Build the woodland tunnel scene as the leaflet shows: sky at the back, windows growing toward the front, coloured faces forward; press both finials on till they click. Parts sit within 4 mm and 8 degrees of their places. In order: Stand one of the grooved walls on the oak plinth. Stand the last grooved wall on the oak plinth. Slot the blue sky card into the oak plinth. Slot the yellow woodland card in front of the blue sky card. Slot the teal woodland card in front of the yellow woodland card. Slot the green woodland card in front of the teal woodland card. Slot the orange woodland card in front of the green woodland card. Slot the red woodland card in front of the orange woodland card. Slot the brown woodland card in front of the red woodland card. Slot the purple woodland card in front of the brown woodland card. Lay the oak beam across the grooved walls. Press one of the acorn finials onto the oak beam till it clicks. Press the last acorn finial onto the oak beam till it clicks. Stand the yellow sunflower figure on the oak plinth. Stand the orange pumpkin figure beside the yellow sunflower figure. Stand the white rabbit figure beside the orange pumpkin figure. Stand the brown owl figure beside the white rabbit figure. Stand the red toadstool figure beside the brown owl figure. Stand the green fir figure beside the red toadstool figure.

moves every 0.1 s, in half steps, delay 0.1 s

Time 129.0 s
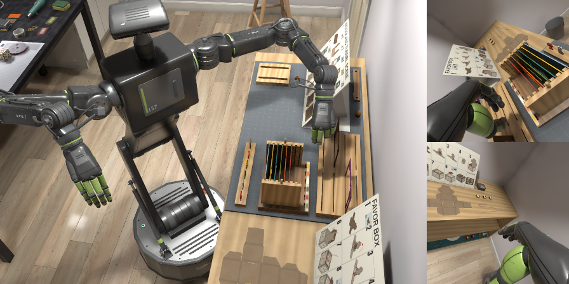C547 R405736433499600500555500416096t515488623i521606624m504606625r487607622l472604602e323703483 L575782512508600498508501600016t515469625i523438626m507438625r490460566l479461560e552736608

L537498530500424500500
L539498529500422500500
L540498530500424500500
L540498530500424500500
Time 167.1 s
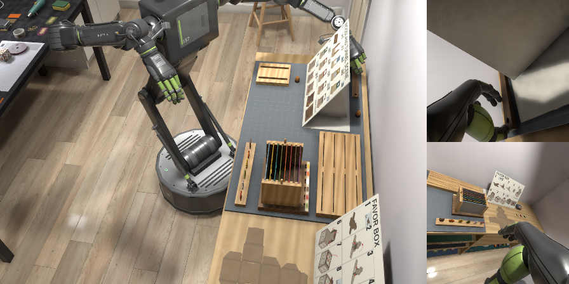C547 R448736531499600499569500427096t515488623i521606624m504606625r487607622l472604602e358703566 L645823653547587488497515599041t514479624i523423626m507424625r490460566l479461559e563759718

L508506546t502504501
L508506546t500502500i501504499
L506504542
L506504542i501505500
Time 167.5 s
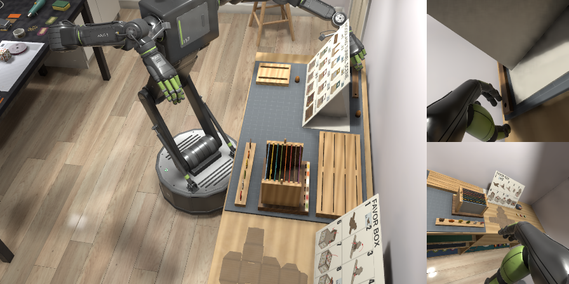C547 R448736531499600499569500427096t515488623i521606624m504606625r487607622l472604602e358703566 L647823661547587488497516599045t516483625i524421625m507424625r490460566l479461559e562759721

L507504538i500506500
L504504525
L500504513i500506500
L500492507
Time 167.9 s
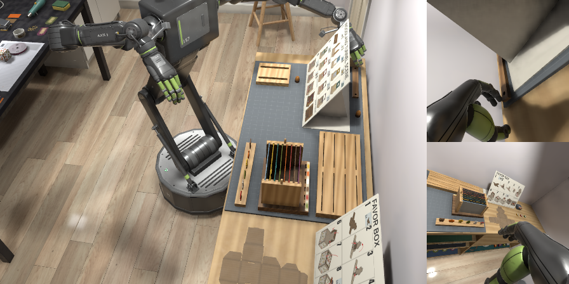C547 R448736531499600499569500427096t515488623i521606624m504606625r487607622l472604602e358703566 L648823667547587487497516599045t516483625i524422625m507424625r490460566l479461559e562759721

L499480504
L500468503i500501500
L499468502i500497500
L498478503
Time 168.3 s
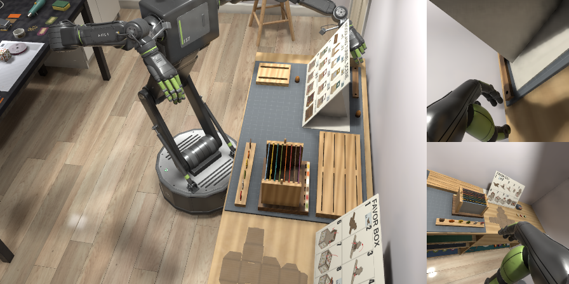C547 R448736531499600499569500427096t515488623i521606624m504606625r487607622l472604602e359703566 L649819668547588489497515599042t516483625i524427625m507424625r490460566l479461559e561756723

hold
hold
hold
L492504491
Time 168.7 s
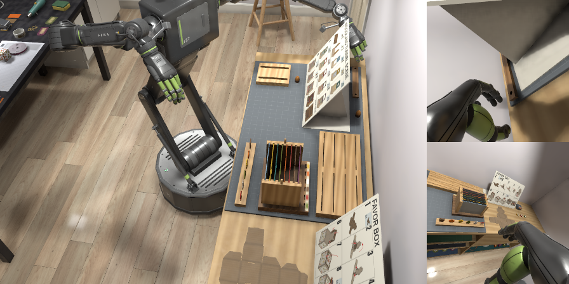C547 R448736531499600499569500427096t515488623i521606624m504606625r487607622l472604602e359703566 L648817668547588489497514599044t516483625i524424625m507424625r490460566l479461559e561756724

L484512481
L481516478
L483514482
L488508489
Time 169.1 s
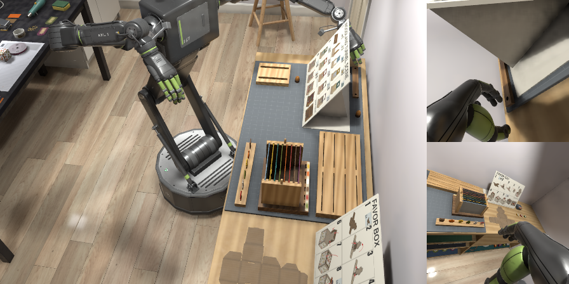C547 R448736531499600499569500427096t515488623i521606624m504606625r487607622l472604602e358703566 L645821664547588489497514599044t516483625i524424625m507424625r490460566l479461559e561757724

hold
L497502500
L497508500
L497510500
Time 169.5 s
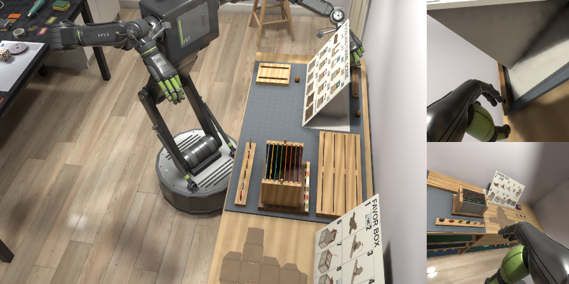C547 R448736531499600499569500427096t515488623i521606624m504606625r487607622l472604602e359703566 L645822663547588489497515599044t516483625i524424625m507424625r490460566l479461559e561757724

L499508502
L499506502
L499506502
Li500499501
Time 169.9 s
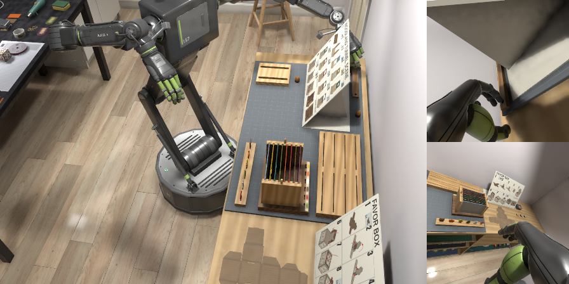C547 R448736531499600499569500427096t515488623i521606624m504606625r487607622l472604602e358703566 L645823663547587488497515599044t516483625i523424625m507424625r490460566l479461559e561758723

hold
L500506503
L501506508
L504506515e503494500
L506506522i501500500
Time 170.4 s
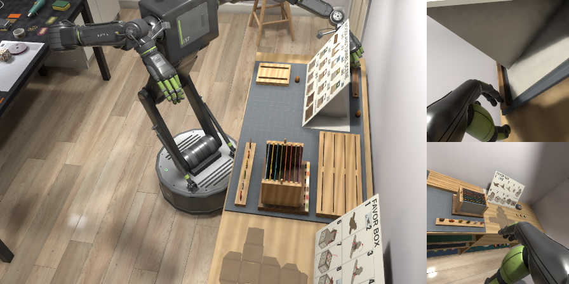C547 R448736531499600499569500427096t515488623i521606624m504606625r487607622l472604602e358703566 L645823665547587488497515599045t516483625i524422626m507424625r490460566l479461559e561758724

L507504528i501503500
L506500532
L505500536
L505498536i500502499
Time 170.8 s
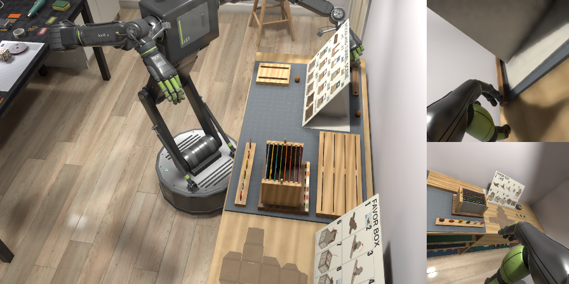C547 R448736531499600499569500427096t515488623i521606624m504606625r487607622l472604602e359703566 L647823671547587488497515599044t516483625i524423626m507424625r490460566l479461559e560757725

L506498539
L506500539
L506498539i499502500
L507498538
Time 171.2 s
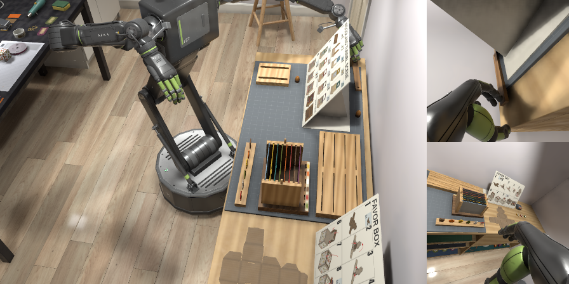C547 R448736531499600499569500427096t515488623i521606624m504606625r487607622l472604602e359703566 L648824679547588488497515599044t516483625i524424625m507424625r490460566l479461559e560758725

L507498535
L502498521
L500494507
L497484500
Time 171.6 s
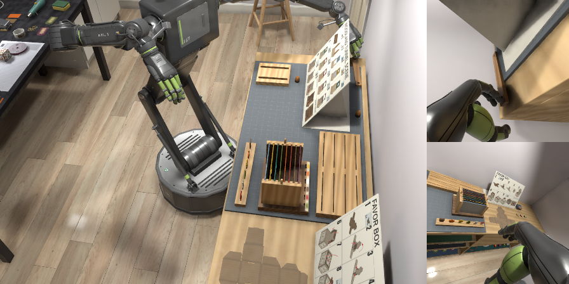C547 R448736531499600499569500427096t515488623i521606624m504606625r487607622l472604602e359703566 L649823683547588488497515599044t516483625i523424625m507424625r490460566l479461559e560758725

L498474499i501501500
L497470500i501500500
L497470500i500499500
L497480500
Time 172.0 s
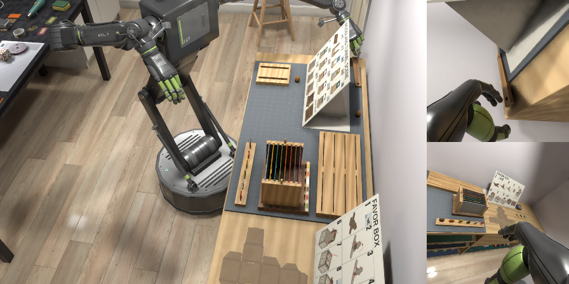C547 R448736531499600499569500427096t515488623i521606624m504606625r487607622l472604602e359703566 L649818683547588489497515599044t516483625i524425625m507424625r490460566l479461559e559755728

hold
hold
hold
L498472499
L498444499502496501500
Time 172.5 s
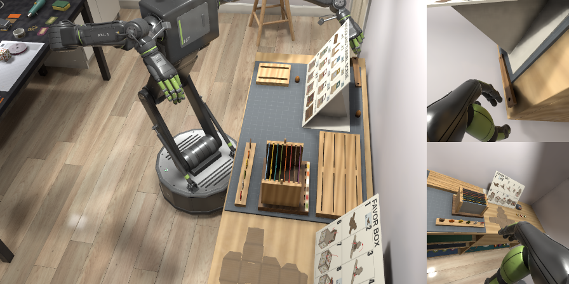C547 R448736531499600499569500427096t515488623i521606624m504606625r487607622l472604602e359703566 L649817683547588488497515599044t516483625i523424625m507424625r490460566l479461559e559753729

L495412494504484505500
L485400486504474511500t499495500i500505500m500505500
L479420482504464518500t500495499i500502500m499502499r500500499
L478454479504456521500t500495500i500504500m500503500r500499500
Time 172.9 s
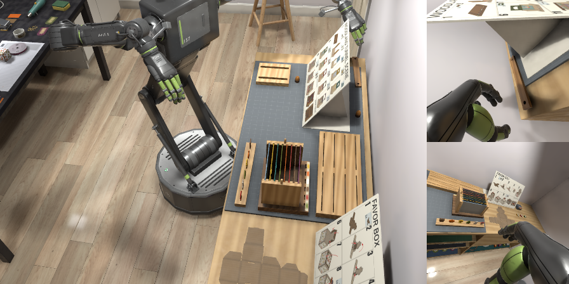C547 R448736531499600499569500427096t515488623i521606624m504606625r487607622l472604602e359703566 L646799682541591500479510597038t515480625i523427625m507427625r490460566l479461559e557742735

L479474474503450522500t500496499i500501500m500502500r500500499
L481486476503444527500t500499500m500500501r499500500
L482494474500440530500t500495499i500503499m500502499r500500498l500500499
L489496472496436529500t500501500i500501500m500501500r500500501l501500500
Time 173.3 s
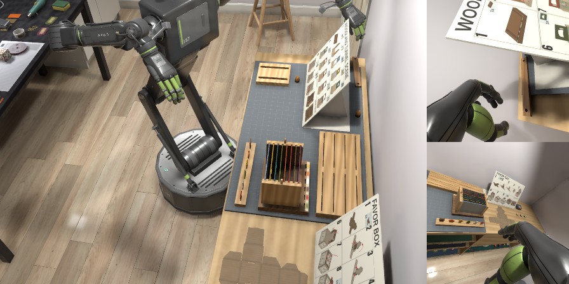C547 R448736531499600499569500427096t515488623i521606624m504606625r487607622l472604602e359703566 L642796677519597514441500581032t515476624i523429625m506428625r490460565l479461559e558742733

L493498470493434530500r500500501l500500501
L498498469490432530500m500499501l500500501
L504496468489434529500
L507498470485438526500
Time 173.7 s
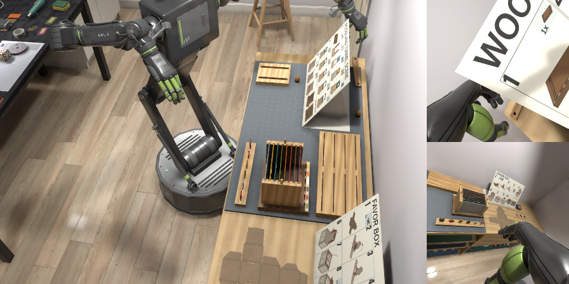C547 R448736531499600499569500427096t515488623i521606624m504606625r487607622l472604602e359703566 L641795671494599512414489550033t515477624i523429625m507429626r490460566l479461560e564748723

L507500473486444522500
L506508482489460514500
L503514490492478507500
L498510499495490504500
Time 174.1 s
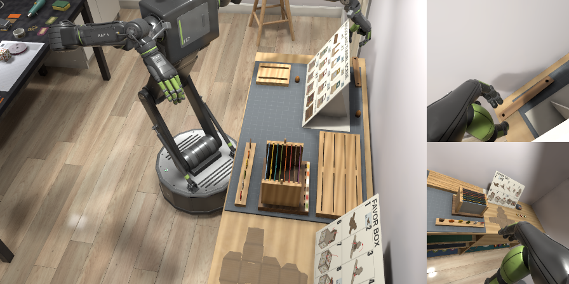C547 R448736531499600499569500427096t515488623i521606624m504606625r487607622l472604602e358703566 L642797666478597497404479518034t515477624i523429625m506428626r490460566l479461560e566750716

L497502500
hold
hold
L506516505502498501500
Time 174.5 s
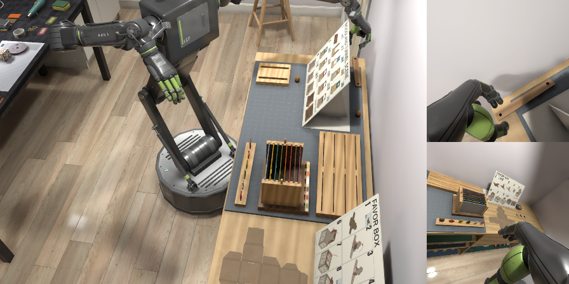C547 R448736531499600499569500427096t515488623i521606624m504606625r487607622l472604602e358703566 L642798666477597495404478517034t515477624i523429625m507428626r490460566l479461560e566751716

L514534511502494501500
L516548512503494500500
L514554511504496495500
L509556512504498488500
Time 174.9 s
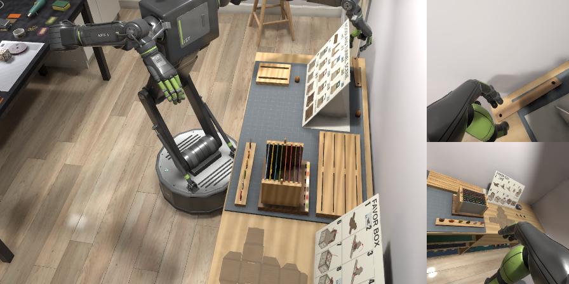C547 R448736531499600499569500427096t515488623i521606624m504606625r487607622l472604602e358703566 L645806667477597496403477513034t515477624i523429625m507428626r490460566l479461560e567754712

L503556512503500482500
L503550510504504478500
L504540505505506476500
L502522501
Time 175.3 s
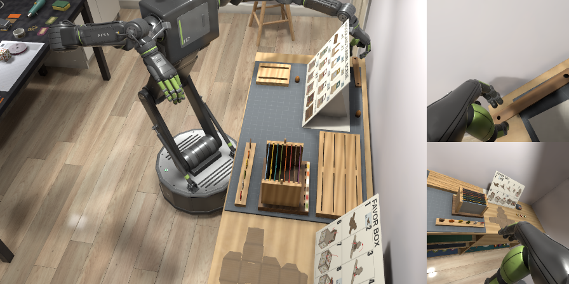C547 R448736531499600499569500427096t515488623i521606624m504606625r487607622l472604602e358703566 L648819670492600500401492514034t515477624i523429625m507428626r490460566l479461560e565758716

hold
hold
hold
L498506499
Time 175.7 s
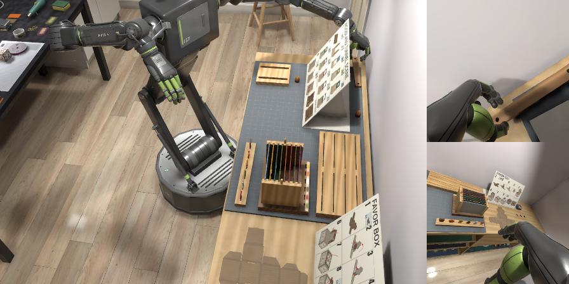C547 R448736531499600499569500427096t515488623i521606624m504606625r487607622l472604602e359703566 L648820669494600500401494515034t515477624i523429625m507428626r490460566l479461560e564758716

L498516499
L500522500
L499520502
L497512500e501498498
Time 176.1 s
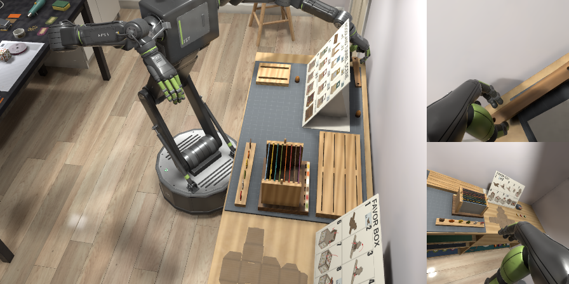C547 R448736531499600499569500427096t515488623i521606624m504606625r487607622l472604602e358703566 L648825669493600500401493514034t515477624i523429625m507428626r490460566l479461560e564760715

L497502500
hold
Lt500496500i500504500m500506499
hold
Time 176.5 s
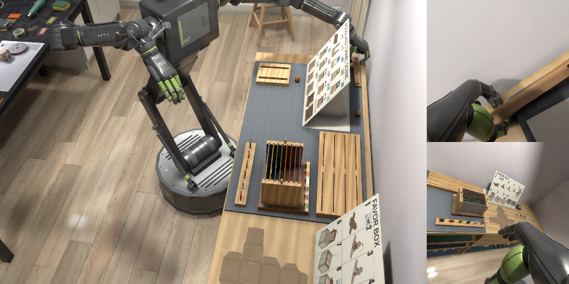C547 R448736531499600499569500427096t515488623i521606624m504606625r487607622l472604602e358703566 L648825669493600500401494515032t515477624i523430625m506430626r490460566l479461560e565759715

Li500505500m500506500
Lt500497500i500504500m500504500
L497498500498500499500t500497500i500504500m500505500
Lt500502500i500505500m500499500
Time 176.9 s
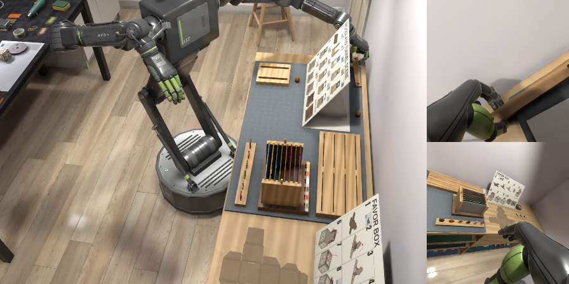C547 R448736531499600499569500427096t515488623i521606624m504606625r487607622l472604602e359703566 L648826669494600500401494515023t515474624i524435626m507436626r490460566l479461560e565759715

Lt500493499i500503499m500503499r500500499l500500499
Lt501484496i499506498m499507497r500500497l501500497
Lt502477493i499508497m499510496
Lt502479494i499509497r500500497l501500497
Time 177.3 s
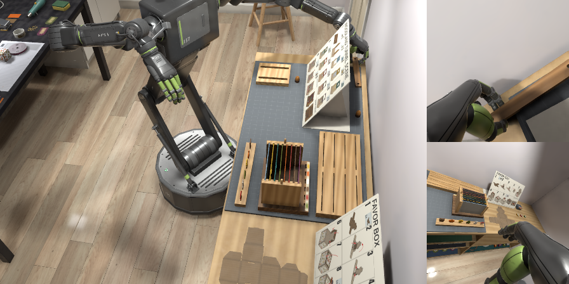C547 R448736531499600499569500427096t515488623i521606624m504606625r487607622l472604602e359703566 L648826669494600500401494515021t515472624i524436625m506436625r490460564l479461558e564759715

Lt502479494i499510497m500511496r500500497l501500497
Lr500500497
Lr500500497l500500498
L499492502
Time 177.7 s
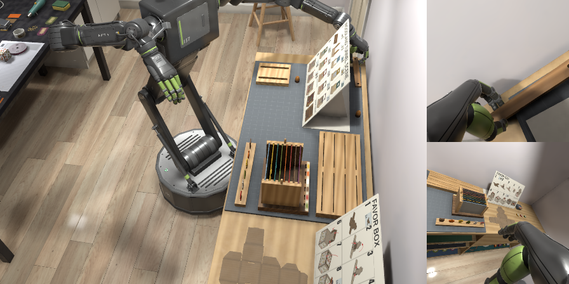C547 R448736531499600499569500427096t515488623i521606624m504606625r487607622l472604602e359703566 L648826669494600500401494515021t515472624i524436625m507436625r490460560l479461554e564759715

L497472500500498503500i498510497r500499497l500500498
L496448499497498508500
L494432498495496516500
L492428494495496524500r500499499l500499499
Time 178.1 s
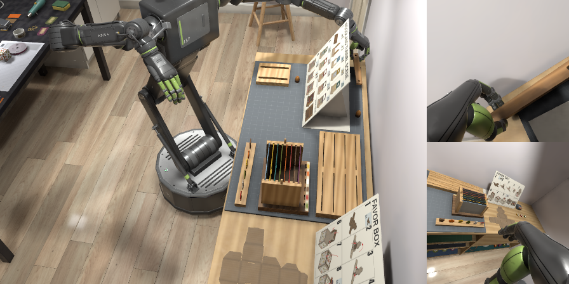C547 R448736531499600499569500427096t515488623i521606624m504606625r487607622l472604602e358703566 L647817669488599498402488513021t515472624i523436625m507436625r490460558l479461553e565756715

L488428489494498521500
L487430488495502514500
L482434494497506508500r499499499l500499499
L480442497499506502500
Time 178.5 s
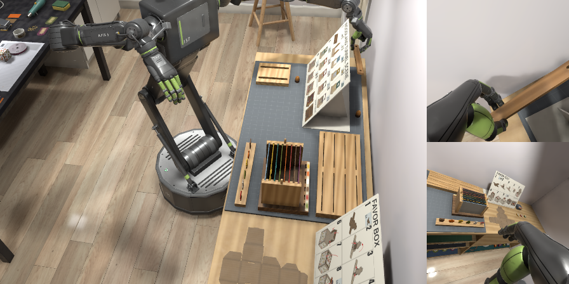C547 R448736531499600499569500427096t515488623i521606624m504606625r487607622l472604602e358703566 L644802667477597495404478515021t515472624i523436625m507436625r490459557l478459552e567752714

L486466499500504500500
L494486501500502500500r500498499l500499500
hold
hold
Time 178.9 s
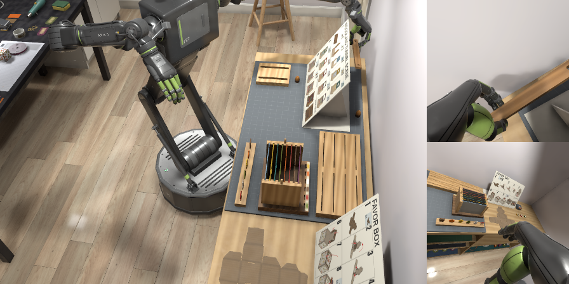C547 R448736531499600499569500427096t515488623i521606624m504606625r487607622l472604602e359703566 L643798667477597495404478516021t515472624i523436625m507436625r490457556l478458551e567751715

hold
L497476500
L497450500
L499420502
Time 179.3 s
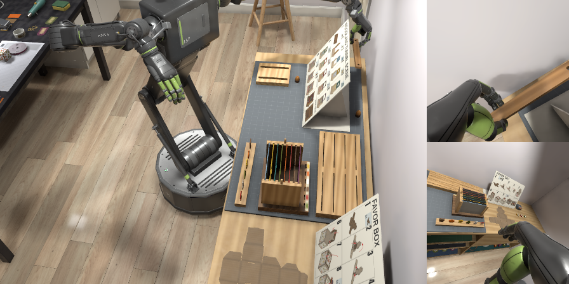C547 R448736531499600499569500427096t515488623i521606624m504606625r487607622l472604602e358703566 L643793667477597495404478516021t515472624i523436625m507436625r490457556l478458551e567749715

L497402500
L498390499
L496386499
L489386502e510460480
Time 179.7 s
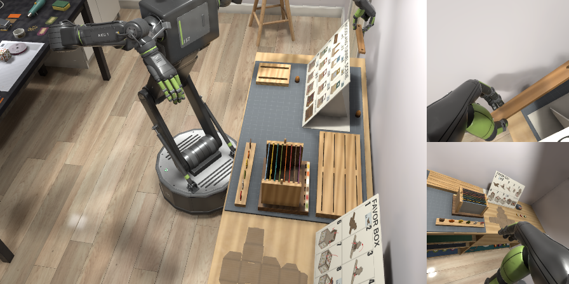C547 R448736531499600499569500427096t515488623i521606624m504606625r487607622l472604602e358703566 L643768667477597495404478516021t515472624i523436625m507436625r490457556l478458551e569743711

L476390505e506456492
L456408509e496474512
L440430513e491488528
L440462513e487496538
